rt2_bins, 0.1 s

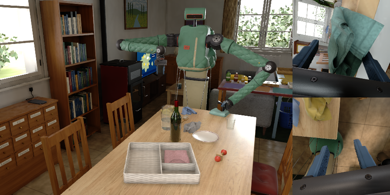R 537 -169 353, 0 0 -100, 35 -94 0, 49. L 364 392 12, 98 -17 -7, -7 1 -100, 85. Base. Camera 2612 704 811, -86 -42 -30, -44 90 0

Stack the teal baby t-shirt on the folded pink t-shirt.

0 128 128 128 128 128 128 141 127 128 131 128 128 128 57 128 128 128
